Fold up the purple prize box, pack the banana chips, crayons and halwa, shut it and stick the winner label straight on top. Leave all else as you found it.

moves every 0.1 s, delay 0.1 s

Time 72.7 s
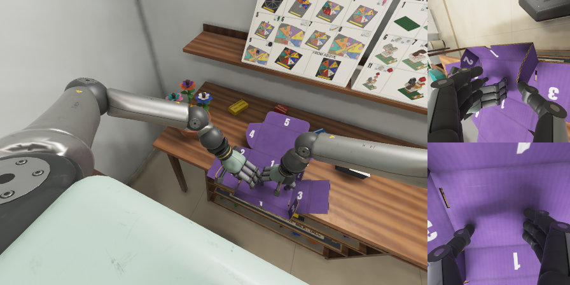C555 R566679324502600508409498541082t500449645i523548647m500549647r477549647e608564276 L529654323556578473445560558056t500540645i523467647m500466647r477466647e418572340

L486508530512522502500t500495500i500502500m500502500r500502500
L487513529512522503500t500495500i500502500m500502500r500502500e519487510
Ri500513500 L487515530512523504500t500496499i500502500m500502500r500502500
L488515530512523504500t500490498i500506499m500506499r500506499
Rt500497499 L488516530511523503500t500497500i500502500m500502500r500502500
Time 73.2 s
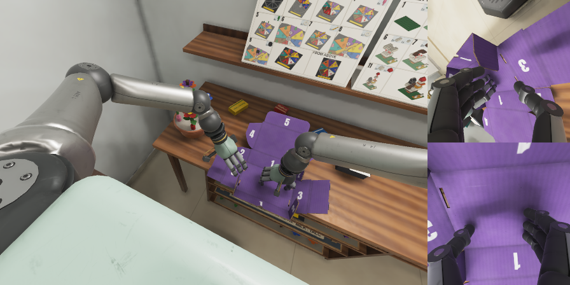C555 R566679324502600508409498541082t500449645i523549647m500549647r477549647e608564276 L522659338543586472471543585048t500535645i523469647m500469647r477469647e424566344

L490516530510522503500t500497500i500502500m500502500r500502500
Ri500513500 L495516532509522503500t500496500i500502500m500502500r500502500
Ri500513500 L504518534506520502500t500499500i500501500m500501500r500501500
L512519535503518502500
L516520536501517502500
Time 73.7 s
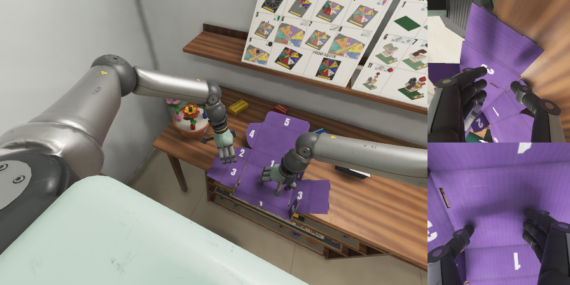C555 R566679324501600508409498541082t500449644i523549646m500549647r477549647e608564276 L518668355527592472507527596039t500529645i523472647m500472646r477472646e440564347

L518518534501516500500e569507494
L516512518501515495500e543505493
Rt500498501 L513504502501513490500
Rt500498501 L509502493500511487500
Rt500498501 L508501490500510487500
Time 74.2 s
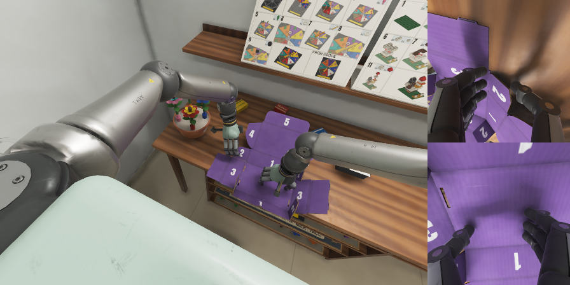C555 R566679323501600508409498541082t500449645i523550646m500549647r477549647e607564276 L527676366525590465540523589039t500529645i523472647m500472646r477472646e463567345

L503496482502506490500
L497488473503501495500
L496481468504499497500
Rt500499500 L502479468504498497500
Ri500512500 L514483470503498498500
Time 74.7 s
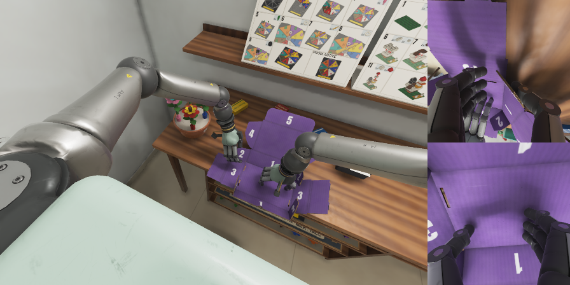C555 R566679323502600508409498541082t500449645i523549646m500549647r477549647e608564275 L528670354534588468548513587040t500530645i523472647m500472646r477472646e446564347

L525489474503498499500
L533497482503499499500
L535506490503499498500
L533514499502498498500
Rt500499500 L524516504502499498500
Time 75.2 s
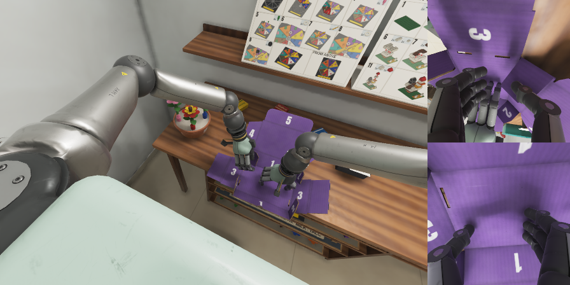C555 R566679324502600508409498541082t500449645i523550646m500549647r477549647e607564276 L543669344538589474545507589040t500530645i523472647m500472646r477472646e454567347

Ri500511501 L499502504500501496500
L476485501497502494500
L465475500495502493500e457486503
L464477500494503493500
L470492501489502492500
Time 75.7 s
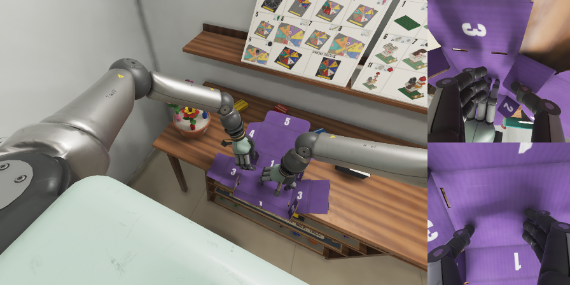C555 R566679323501600508409498541082t500449645i523550646m500549647r477549647e608564276 L539665345544585471547506588039t500529645i523472647m500472646r477472646e444565347

L477511503484501492500
L484529505479501493500
L491536505478501494500
L497524503486500496500
Rt500500501i500511500 L499508500
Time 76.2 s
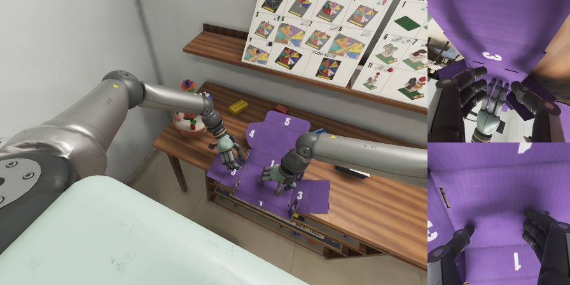C555 R566679323501600508409498541082t500449645i523549647m500549647r477549647e608564275 L527674347554564445551527581039t500529645i523472647m500472646r477472646e443577344

hold
hold
hold
hold
L500500501
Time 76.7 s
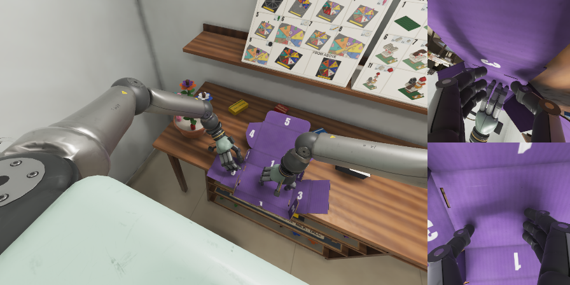C555 R566679324502600508409498541082t500449645i523549647m500549647r477549647e608564276 L527674347554563444551528581039t500529645i523472647m500472646r477472646e443577344

Rt500500499
Ri500510500
L500500500
Rt500501500i500510501
hold
Lt500504501i500496501m500496501r500496501
